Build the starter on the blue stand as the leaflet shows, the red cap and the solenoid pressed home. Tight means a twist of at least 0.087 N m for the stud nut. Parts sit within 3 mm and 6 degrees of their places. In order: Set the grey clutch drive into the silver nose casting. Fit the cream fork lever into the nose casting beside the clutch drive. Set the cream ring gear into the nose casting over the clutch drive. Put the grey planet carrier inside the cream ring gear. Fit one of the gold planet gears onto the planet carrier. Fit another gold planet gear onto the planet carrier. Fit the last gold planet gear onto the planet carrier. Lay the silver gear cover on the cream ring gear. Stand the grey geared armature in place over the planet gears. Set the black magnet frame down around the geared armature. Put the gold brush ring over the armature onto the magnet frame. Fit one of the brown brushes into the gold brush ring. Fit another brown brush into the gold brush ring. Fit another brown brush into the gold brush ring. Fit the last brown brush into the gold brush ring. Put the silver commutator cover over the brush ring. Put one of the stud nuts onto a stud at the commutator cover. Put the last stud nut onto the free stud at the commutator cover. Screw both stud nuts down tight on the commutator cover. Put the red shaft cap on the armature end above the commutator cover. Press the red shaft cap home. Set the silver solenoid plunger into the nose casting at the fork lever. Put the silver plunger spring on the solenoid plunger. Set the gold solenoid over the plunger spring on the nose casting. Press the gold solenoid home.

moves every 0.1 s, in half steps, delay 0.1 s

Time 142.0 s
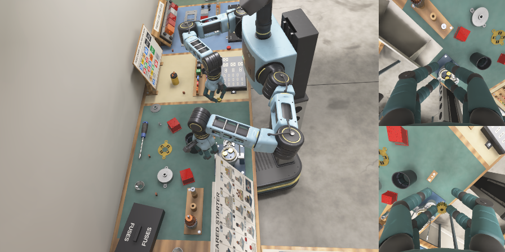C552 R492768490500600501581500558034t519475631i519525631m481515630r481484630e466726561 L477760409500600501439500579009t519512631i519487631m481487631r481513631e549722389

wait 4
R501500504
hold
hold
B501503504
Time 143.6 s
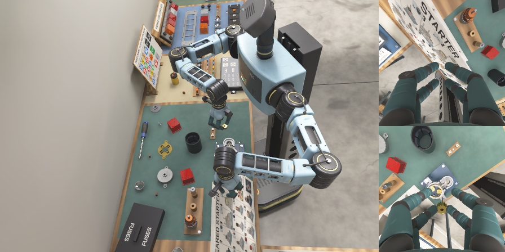C552 R495769446500600501567499574034t519475631i519525631m481515630r481484630e457726515 L498760364500600501424499565009t519512631i519487631m481487631r481513631e570722362

B509523526
hold
hold
hold
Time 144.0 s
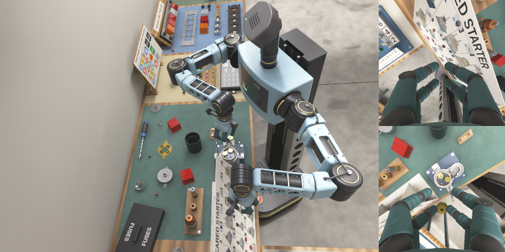C552 R498768434500600501563500578034t519475631i519525631m481515630r481484630e455726497 L506760353500600501420500560009t519512631i519487631m481487631r481513631e580721352

hold
hold
hold
hold
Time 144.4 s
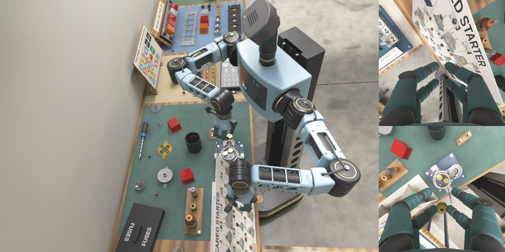C552 R498768435500600501563500578034t519475631i519525631m481515630r481484630e455726496 L506760353500600501420500560009t519512631i519487631m481487631r481513631e580722353

hold
hold
hold
hold
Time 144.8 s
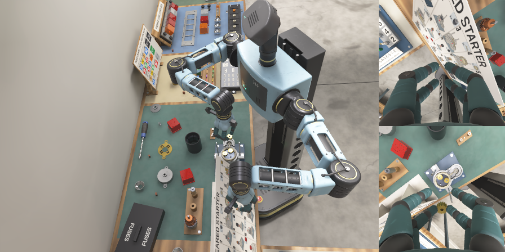C552 R498768435500600500563500578034t519475631i519525631m481515630r481484630e455726496 L506759353500600501420500560009t519512631i519487631m481487631r481513631e580722353

R502502500
R500518502
R500540502
R500568502
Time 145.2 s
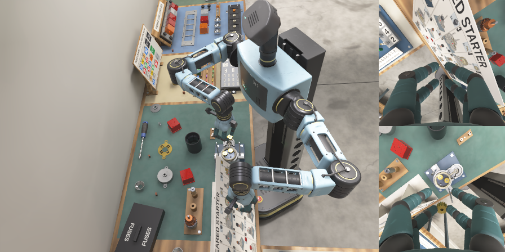C552 R498770435500600501563500578034t519475631i519525631m481515630r481484630e455726496 L506760353500600501420500560009t519512631i519487631m481487631r481513631e580722353

R498590502
R498606500
R498614500498500498500
R500612500
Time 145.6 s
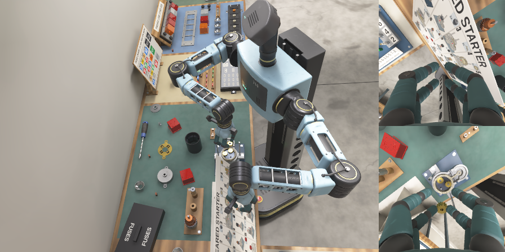C552 R498784434500600501563500578034t519475631i519525631m481515630r481484630e455732497 L506760353500600501420500560009t519512631i519487631m481487631r481513631e580722353

R500600502
R500580502
R500560502
R500536502500502500500
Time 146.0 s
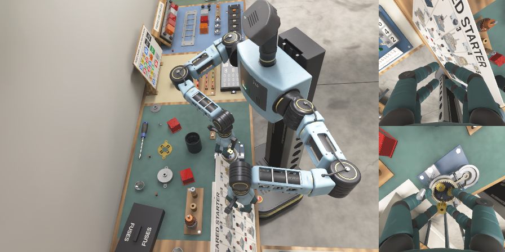C552 R497800434501600500563499578034t519475631i519525631m481515630r481484630e456739498 L506760353500600501420500560009t519512631i519487631m481487631r481513631e580722353

hold
hold
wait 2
R500502502
R500506504
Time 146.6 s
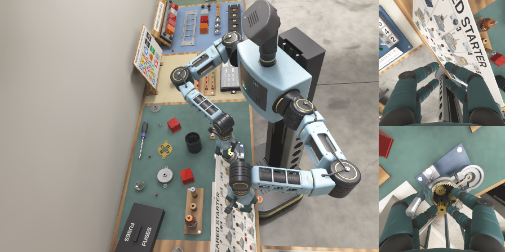C552 R497803434501600501563499577034t519475631i519525631m481515630r481484630e456741498 L506760353500600501420500560009t519512631i519487631m481487631r481513631e580722353

R500510504498500500500
R500512504
R500514504
R500514504
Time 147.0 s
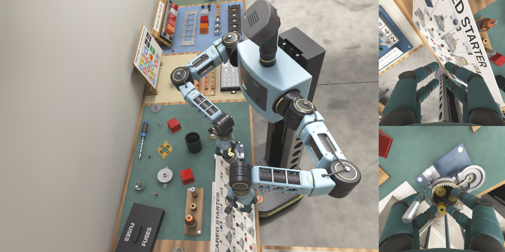C552 R497804434501600500563500577034t519475631i519525631m481515630r481484630e456742499 L506760353500600501420500560009t519512631i519487631m481487631r481513631e580722353

R500512502
hold
hold
hold
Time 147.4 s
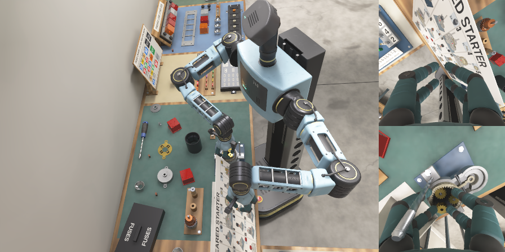C552 R497806434501600500563500577033t519475631i519525631m481515630r481484630e456743499 L506760353500600501420500560009t519512631i519487631m481487631r481513631e580722353

hold
R500500504m500509500r500490500
Rm500514499r500485499
hold
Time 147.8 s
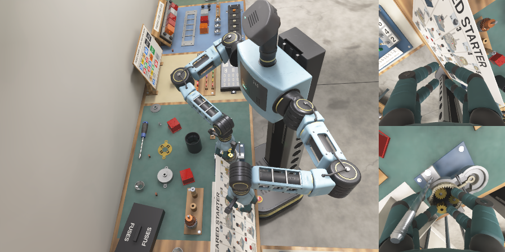C552 R497807434501600500563500577033t519475631i519524631m481518630r481482630e456743499 L506760353500600501420500560009t519512631i519487631m481487631r481513631e580722353

Rr500491499
Rm500499500r500502500
Rm500494501r500506501
Rr500507501
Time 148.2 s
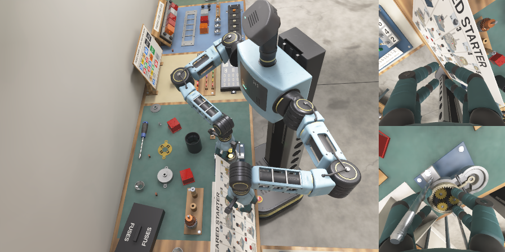C552 R497807434501600500563500577033t519475631i519524631m481527629r481472629e456743499 L506760353500600501420500560009t519512631i519487631m481487631r481513631e580722353

hold
Rr500503500
Rr500503500
Rm500499500r500504500
Rr500505499
Rr500507499
Rr500508498
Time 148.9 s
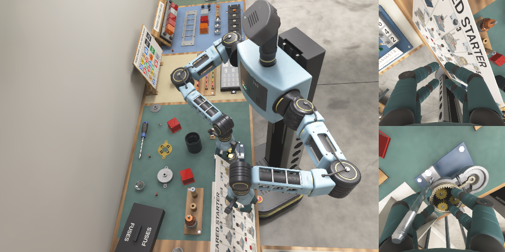C552 R497806434501600500563500577033t519475631i519525631m481521630r481478630e456743499 L506760353500600501420500560009t519512631i519487631m481487631r481513631e580722353

Rr500508498
R502490504r500504499
R502472502r500497500
R502444502r500495501
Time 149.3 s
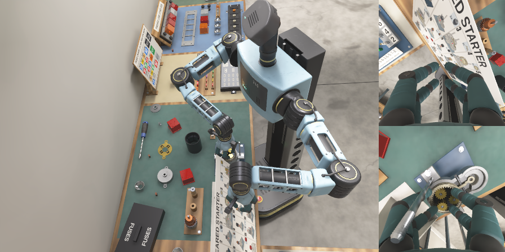C552 R497806434501600500563500577033t519475631i519524631m481521630r481484629e456743499 L506760353500600501420500560009t519512631i519487631m481487631r481513631e580722353

R502414502r500495502
R504390502m500500501
R502378502
R502384502
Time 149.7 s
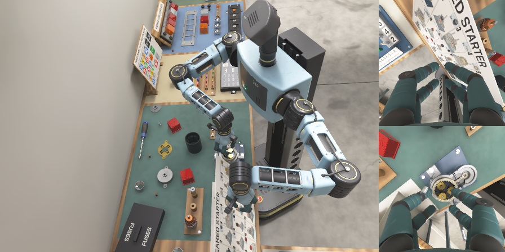C552 R497793434501600499563500577033t519475631i519525631m481521630r481479630e455738499 L506760353500600501420500560009t519512631i519487631m481487631r481513631e580722353

R502404502
R502432504
R502462504
hold
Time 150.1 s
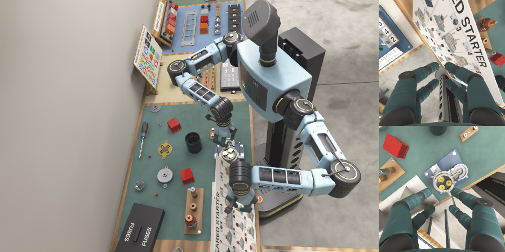C552 R497778434501600499563500577033t519475631i519525631m481521631r481479631e455731498 L506760353500600501420500560009t519512631i519487631m481487631r481513631e580722353

hold
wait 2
Rt500498501i500502501m500502501r500498501
Rt500488503i500512503m500513504r500487504
Rt500474503i500527503m500529504r500471504
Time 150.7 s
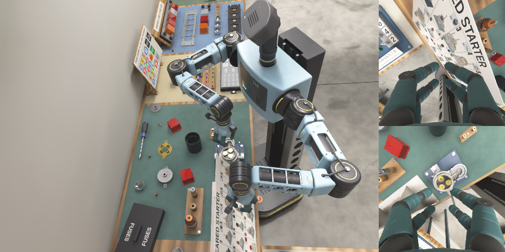C552 R497777434501600500563500577034t519475631i519525631m481522631r481478631e455730498 L506760353500600501420500560009t519512631i519487631m481487631r481513631e580722353

Rt500465500i500536500m500539500r500461500
Rt500470497i500532497m500534497r500466497
hold
hold
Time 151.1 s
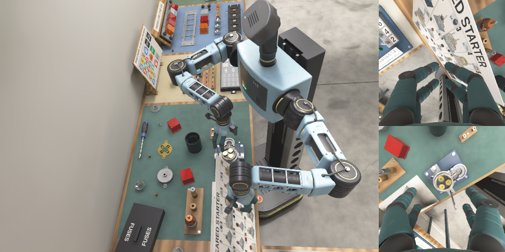C552 R497777434501600500563500577099t519441633i519557634m481556634r481444634e455730498 L506760353500600501420500560009t519512631i519487631m481487631r481513631e580722353

hold
hold
R483490519t499512500i500488500m500489499r500511499
R464484541r500511500
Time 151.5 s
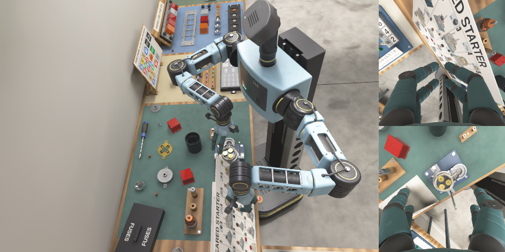C552 R497777434501600500563500577112t519434631i519566631m481565632r481435631e455730498 L506760353500600501420500560009t519512631i519487631m481487631r481513631e580722353

R439482567t500511500i500488500r500511500
R420486589500502500500t500511499i500490499m500490499r500511499
R406492602t500511498i500489499m500488499r500511499
R397496608t500511494i500489495m500488495r500511496
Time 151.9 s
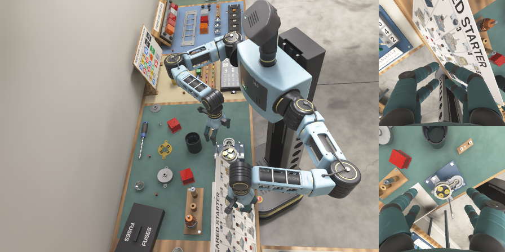C552 R488775444501600499564500577084t519450631i519551631m481552631r481449631e451729508 L506760353500600501420500560009t519512631i519487631m481487631r481513631e580722353

R391500607502502502500t500513487i500487488m500487488r500512488
R389500605t500506491i500493491m500493491r500507491
R387500605502502502500t500505492i500495491m500494491r500505491
R387500607t500502499i500496499m500495499r500505499
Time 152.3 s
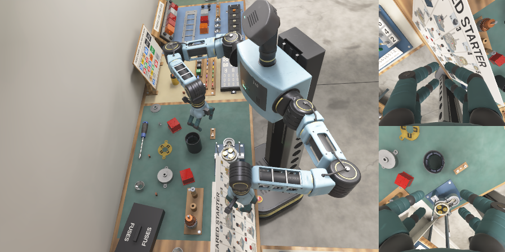C552 R471774460501600499564500576059t519463620i519538622m481538622r481462622e448730531 L506760353500600501420500560009t519512631i519487631m481487631r481513631e581722353

R391502613502502502500t500513496i500480495m500480495r500520495
R397502618502504502500t500504499i500493499m500494499r500507499
R401500622t500511496i500483494m500484494r500517494
R403500622t500494500i500508498m500508498r500492498
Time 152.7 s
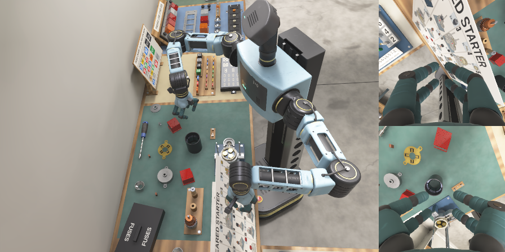C552 R452775480501600499566500575038t519472617i519526619m481526618r481474619e455730556 L506760353500600501420500560009t519512631i519487631m481487631r481513631e581722353

R401500620502502500500i500509499m500509499
R399500618
R395500616502502502500r500494500
R395500616502504502500
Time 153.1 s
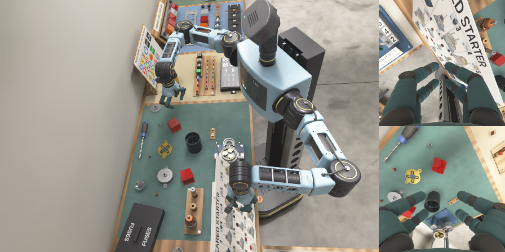C552 R438775496501600499566500575051t518466617i519533617m481533617r481467618e461729567 L506759353500600501420500560009t519512631i519487631m481487631r481513631e581722353

R395502616
R395502616
R393502614502502502500
R393500614
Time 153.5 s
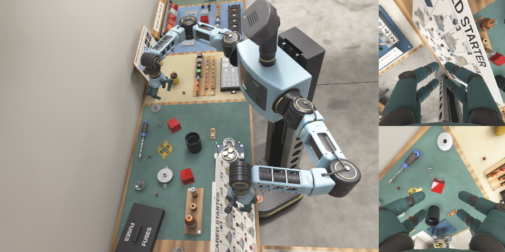C552 R421775513501600499567500574052t519466617i519534617m481534617r481466618e467728574 L506759353500600501420500560009t519512631i519487631m481487631r481513631e580722353

R395502614502502502500
R397510610502502502500
R412542594e490502490
R431578575502502502500
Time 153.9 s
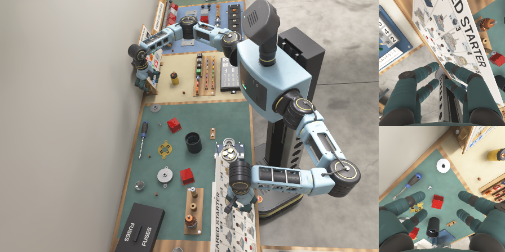C552 R404776531501600499568500573052t519466617i519534617m481534617r481466618e467728574 L505759353500600501420500560009t519512631i519487631m481487631r481513631e580722353

R458614548
R479634525
R493648512
R500652504
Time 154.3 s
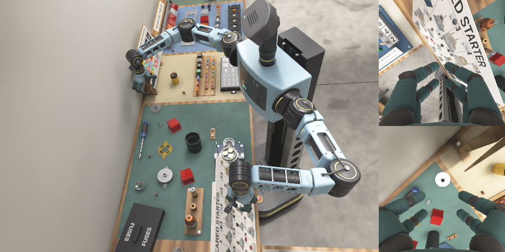C552 R397793538501600500569499573052t519466617i519534617m481534617r481466618e465731572 L505759353500600501420500560009t519512631i519487631m481487631r481513631e581722353

R502646500
R502636500
R504612500
R504586500
